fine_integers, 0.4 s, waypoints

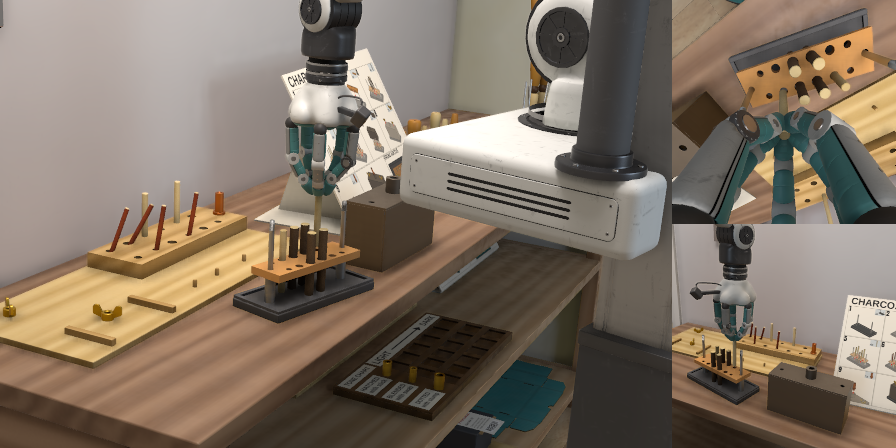R 473 -23 162, -1 2 -100, 96 29 0, 5, tips 0 -10 147, 10 -3 147, 6 9 147, -6 8 147, -10 -3 147. Base. Camera -531 1188 580, 60 -75 -29, -77 -64 6
47297,-2323,16249,-18640,-25041,-192,465,0,-989,14723,990,-314,14710,587,883,14718,-644,826,14737,-1006,-320,14662,0,0,0

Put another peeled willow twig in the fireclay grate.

47298,-2309,13209,-18642,-25063,-202,0,-100,311,13922,-642,184,13672,-413,-717,13618,460,-611,13633,350,179,13807,7,-21,5
